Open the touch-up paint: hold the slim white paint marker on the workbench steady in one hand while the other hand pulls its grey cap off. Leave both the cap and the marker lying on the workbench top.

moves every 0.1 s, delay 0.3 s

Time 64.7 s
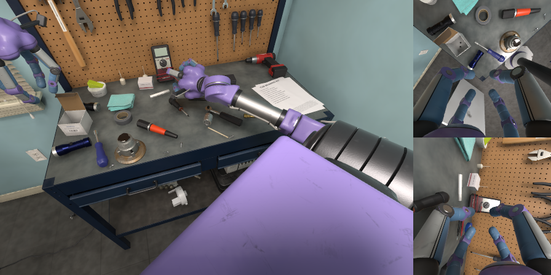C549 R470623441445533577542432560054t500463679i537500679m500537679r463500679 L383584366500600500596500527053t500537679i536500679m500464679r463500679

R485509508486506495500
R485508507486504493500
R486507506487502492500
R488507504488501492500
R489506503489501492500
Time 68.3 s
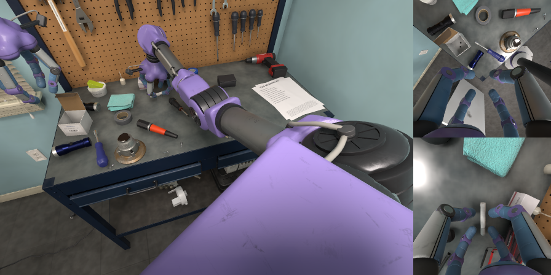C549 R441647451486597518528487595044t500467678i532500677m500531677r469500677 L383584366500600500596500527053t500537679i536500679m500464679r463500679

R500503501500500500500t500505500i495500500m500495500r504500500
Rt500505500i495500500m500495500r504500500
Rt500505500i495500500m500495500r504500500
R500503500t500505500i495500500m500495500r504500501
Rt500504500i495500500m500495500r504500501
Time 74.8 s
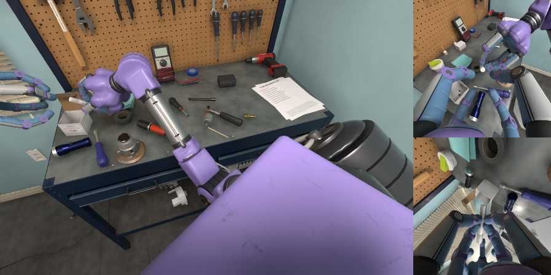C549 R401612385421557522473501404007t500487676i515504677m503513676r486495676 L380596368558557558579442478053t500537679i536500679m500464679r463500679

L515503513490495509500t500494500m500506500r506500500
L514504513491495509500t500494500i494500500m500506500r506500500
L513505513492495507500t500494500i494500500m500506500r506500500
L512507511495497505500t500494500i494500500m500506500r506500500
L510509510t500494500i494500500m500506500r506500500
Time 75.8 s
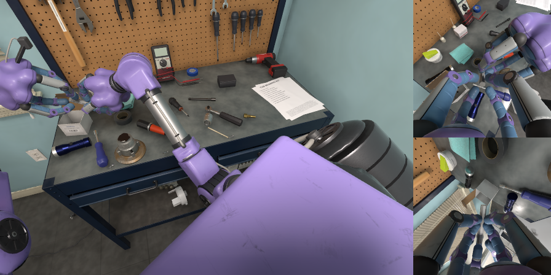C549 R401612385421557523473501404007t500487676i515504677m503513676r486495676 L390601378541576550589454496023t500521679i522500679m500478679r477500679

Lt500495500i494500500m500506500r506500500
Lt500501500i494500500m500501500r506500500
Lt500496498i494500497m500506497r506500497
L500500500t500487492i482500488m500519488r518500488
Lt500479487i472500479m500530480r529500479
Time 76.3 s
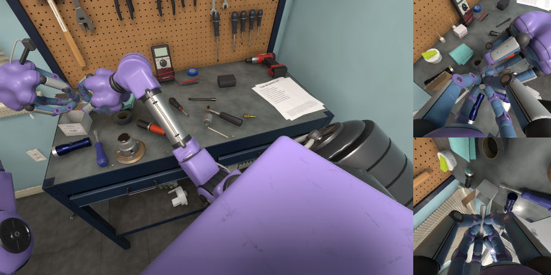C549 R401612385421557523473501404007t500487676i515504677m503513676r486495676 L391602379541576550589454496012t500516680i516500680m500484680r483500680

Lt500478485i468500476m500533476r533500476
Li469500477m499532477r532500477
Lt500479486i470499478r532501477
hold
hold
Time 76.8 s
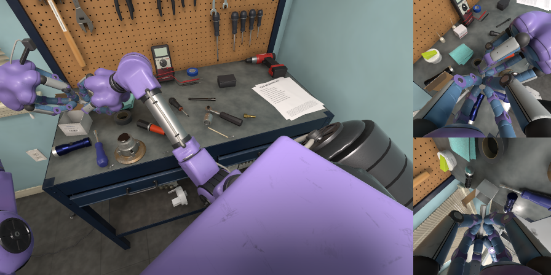C549 R400612385421557522473501404007t500487676i515504677m503513676r486495676 L391602379541576550589454496008t500514678i513501678m501486679r485499679

L499498499
L498496498
Rt500512493i479496486m497480487r520505487 L496494496
Rt500514491i476496483m497477484r523505484 L495493495
Rt500516490i473495481m498474482r526505482 L494490494
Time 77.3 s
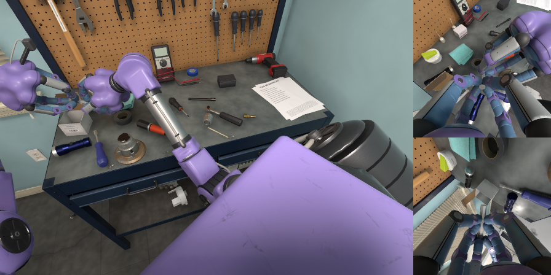C549 R400611385421557522473501404007t500487676i515504677m503513676r486495676 L391602379541576550589454496008t500514678i513500678m500486679r485500679

Rt500515490 L492487492
L492487491
L493489492t500480487i472502480m503531478r532498477
L494488493
L495490493
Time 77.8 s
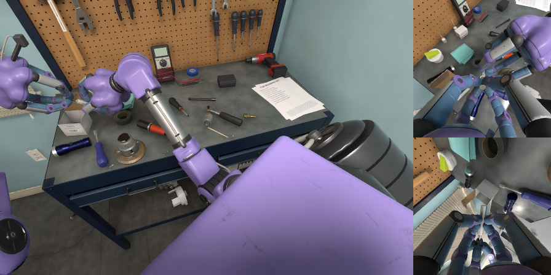C549 R401612385421557522473501404006t500488675i514505676m502513676r487495676 L388598376541576550589454496008t500513678i512498677m497486678r485502679

L497494496i472504480r532496476
hold
hold
hold
R504497509501501496500 L498501496502499499500i472504480m504531478r532496477
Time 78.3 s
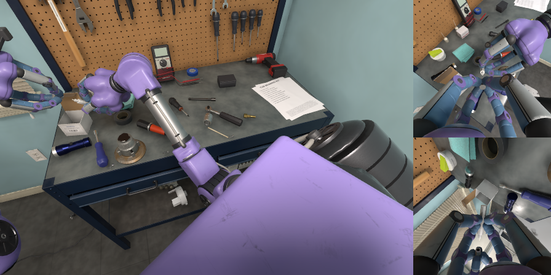C549 R401612385421557522473501404006t500488675i514505676m502513676r487495676 L386593373541576550589454496008t500513678i512498677m498486678r485502678

R509494520502501493500 L496503491504499499500
R515494528502502489500 L494509486504499499500
R520498532502503487500 L495516484503499499500
R525502535502504485500 L496524482502498499500t499480487i472505480m505531477r532495476
R530506538502505484500 L497529481502498498500
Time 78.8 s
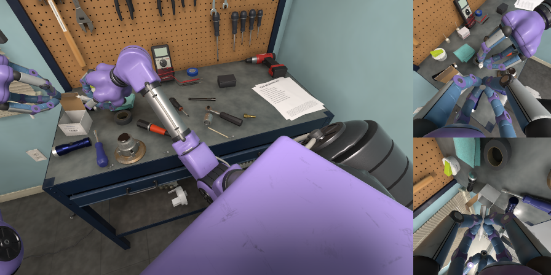C549 R404610393427564525472505404006t500488675i514505676m502513676r487495676 L384594369541573554589454495008t500513678i512499677m498486678r485501678

R532508539501506483500 L498533480
R532510538500506483500 L499536480500499498500
R531513537500507483500 L500537481500499497500
R530517536499507483500 L500537482500499497500
R527521533498507483500 L500536484500498498500
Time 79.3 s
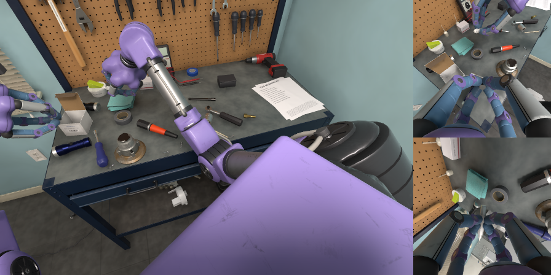C549 R421614412450581531467516407006t500488675i514505676m502513676r487494676 L383610359541571558587452497008t500514678i513499678m499486678r485501678

R524525530498507483500 L501536486499498498500
R520527525497507483500 L501534487500498498500
R515529520496506483500 L500532489501498499500
R510530514496505484500 L500529492501498499500
R505529510497505486500 L501527495502497499500
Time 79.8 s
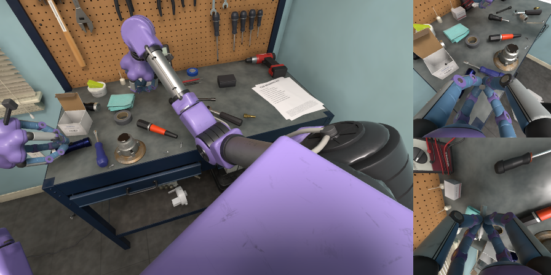C549 R436626429481593531462522410006t500488675i514505676m502513676r487494676 L383629351542569559585448500008t500514678i513499678m499486678r485501678

R502527505498504487500 L501525496503496499500t499480487i472505480m504531478r532495476
R501524502498503488500 L501523497503496499500
R500521500498502490500 L501520498502497499500t499480487
R499517499499501492500 L501517498502498499500t499480487r532495477
R499516498500501494500 L500514498t499480487
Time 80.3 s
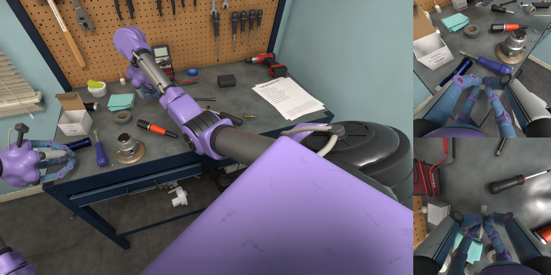C549 R440641434507597525461526412006t500488675i514505676m502513676r487494676 L383643348540566564584447503008t500514678i513500678m500486678r486500678

R499515498 L500512499t499480487r531496477
R500513500500500499500 L500509500
R500510500 L501507500
R499505500 L500504500t499480487i470502479m500531478r530499478
hold
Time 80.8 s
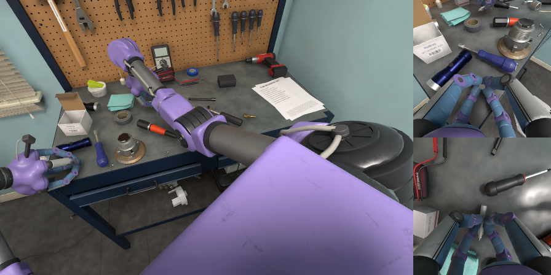C549 R441649434517596523462528412006t500488675i514505676m502513676r487494676 L384650348539564566584446503008t500514678i514502678m502486678r487498677

Lt499480487i470499479r529500480
hold
Lt499479487i470498479m499531478r529501480
Rt500513491i476496483m498477484r523504484 Lt500489494i484499491m499517490r515500491
Rt500505497i488496492m498489493r511504493 L500503499t500500499i500501500m500501500r500499500
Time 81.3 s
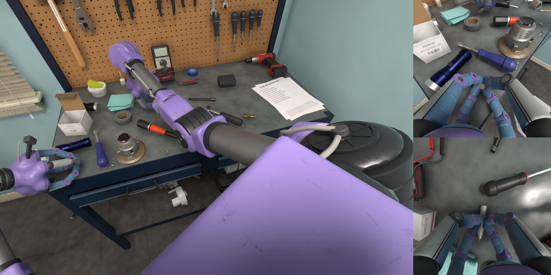C549 R440650434516596523462528412006t500488675i514505676m502513676r487494676 L384650348539564566584446503008t500514678i514503678m502486678r487498677

Rt500493502i504496500m498505501r495504501 L499503498t500502500i502500500m500498500r498500500
Rt500489503i509496502m498510503r490504503 L499502496t500502499m500498500r497499500
R500499500t500487503i513495503m498512503r487505503 L498502495t500500499r498499500
Rt500492502i510498503m498511503r487505503 L498501495t500502500i501500499m500497500r496499501
Rt500494501i507499501m499508501r492502501 L498501496t500507500i507499499m499491500r489499501
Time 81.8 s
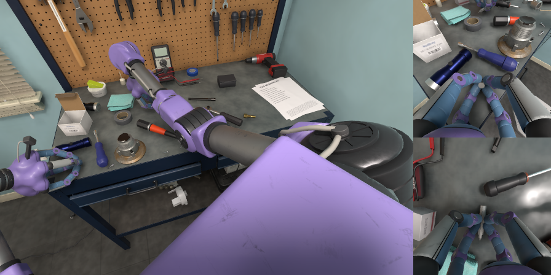C549 R440650434516596523462528412015t500482677i517502676m501517677r483496676 L383650347539564566584446503013t500517678i518503679m503485678r487499677

R500499500t500497500i503500500r497501500 L498499496t500508501i508497499m497489500r487499502
Rt500496500i504500500m500509501r497500500 L497499495t500508501i509497500m497486501r482499503
Rm500508501 L497499495m496487502r483499504
R500500500t500497500i503500500m500508501 L498500495t500504500i505499501m497487502r483499503
R500500500m500507501 L498501495t500503500m497489502r485498503
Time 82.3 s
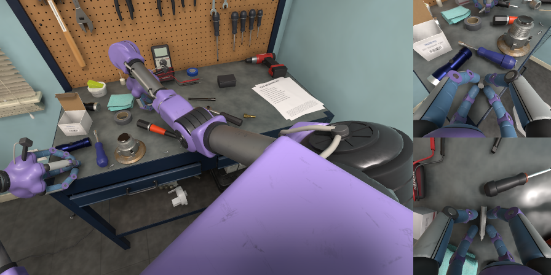C549 R440650434516596523462528412037t500471679i529500679m500528678r471501679 L382649345539564566584446503029t500525679i525501678m502477677r478500677

R500495500t500498500i502500500m500507501r498499500 L498497495t500503500i503500500m497490501r487498502
R500487499 L497490495i502500500m497492502r489498503
R501477498t500488500i512500500m500512500r488500500 L496480494t500513500i513500500m497482500r479498501
R503469496t500477500i524500500m500520500r477500500 L495471492t500522500i524500501m500478500r476499499
R505466494502500501500t500476500i526500500m500521500r475500500 L494467489t500523500i527500501m502479500r481500499
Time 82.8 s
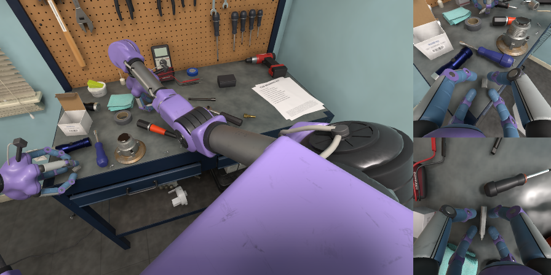C549 R441647434516596523462528412050t500468679i532500679m500537679r468500679 L381646343539564566584446503047t500530679i530500679m499463679r461500679

R507467490506500504500t500484500i518500500r482500500 L493466488t500518500i519500500m502488500r491501499
R509470487509500506500 L492467487500500500500
R509475487511500507500 L492470485r501501500
R509480487511500507500 L491474484
R509485486511500507500 L491478485
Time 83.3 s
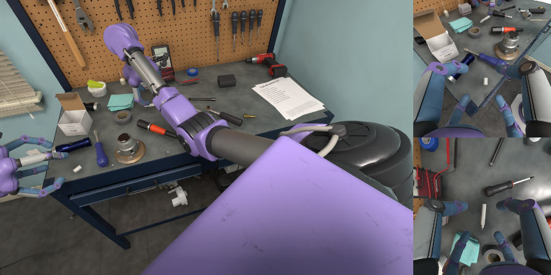C549 R443630430511594532461533414099t500441679i559500679m500559679r441500679 L377630337538564567584446504098t500559679i558500679m500440679r439500679

R509487486510500506500 L492482487
R508489486508500505500 L493487488
R508490488506501504500 L495491491
R508492489505501504500 L497495495
R507494490503500503500
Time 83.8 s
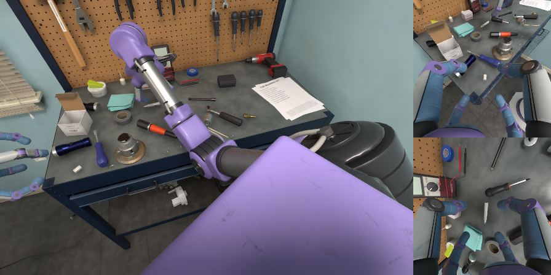C549 R448621423499587549456544422100t500440679i560500679m500560679r441500679 L373619330538564566584446504100t500560679i560500679m500440679r440500679

R504497494
R501499499
hold
hold
hold
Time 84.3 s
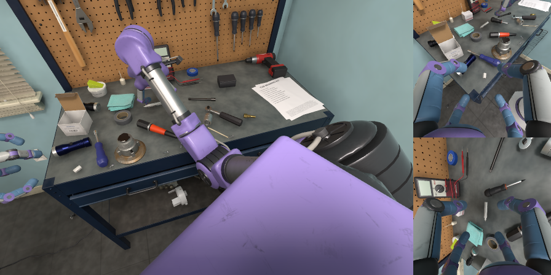C549 R450618419496584554454546424100t500440679i560500679m500560679r441500679 L372617328539564566584446503100t500560679i560500679m500440679r440500679

hold
hold
hold
hold
hold
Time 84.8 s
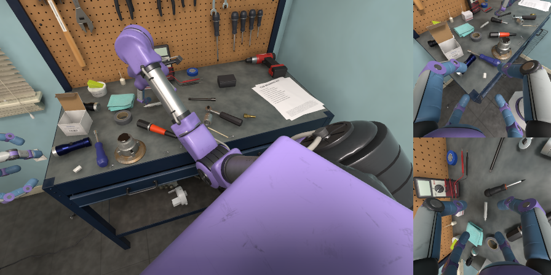C549 R450618419496584554454546424100t500440679i560500679m500560679r441500679 L372617328539564566584446503100t500560679i560500679m500440679r440500679

hold
hold
hold
hold
hold
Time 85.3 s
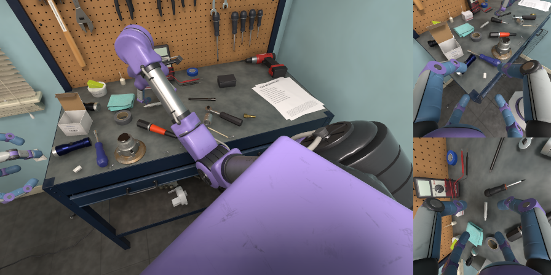C549 R450618419496584554454546424100t500440679i560500679m500560679r441500679 L372617328539564566584446503100t500560679i560500679m500440679r440500679

done
